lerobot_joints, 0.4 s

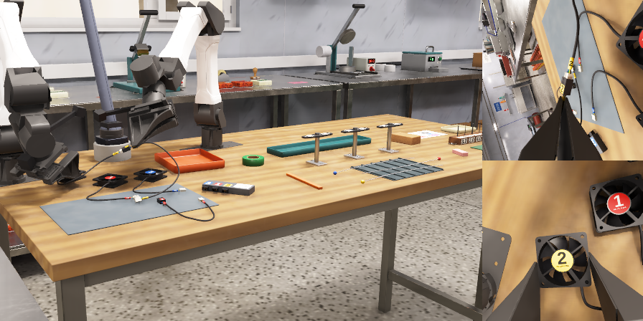R joints -4 -6 141 63 69 57, 185 -215 33, -26 38 -89, 89 44 -8, 61. L joints 64 2 133 -12 117 90, 289 -91 100, 73 -47 -49, -23 50 -83, 3. Camera 1400 -715 369, -74 63 -24, 64 77 1
{"right_j1.pos": -4.4, "right_j2.pos": -5.6, "right_j3.pos": 140.6, "right_j4.pos": 63.2, "right_j5.pos": 69.3, "right_j6.pos": 56.9, "right_grip.pos": 82, "left_j1.pos": 64.5, "left_j2.pos": 2.5, "left_j3.pos": 132.6, "left_j4.pos": -11.7, "left_j5.pos": 117.1, "left_j6.pos": 89.8, "left_grip.pos": 4}

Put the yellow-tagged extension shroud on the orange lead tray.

{"right_j1.pos": 5.3, "right_j2.pos": -11.1, "right_j3.pos": 126.3, "right_j4.pos": 79.1, "right_j5.pos": 68.6, "right_j6.pos": 58.5, "right_grip.pos": 74, "left_j1.pos": 63.0, "left_j2.pos": -9.8, "left_j3.pos": 120.3, "left_j4.pos": 17.1, "left_j5.pos": 110.6, "left_j6.pos": 92.7, "left_grip.pos": 0}
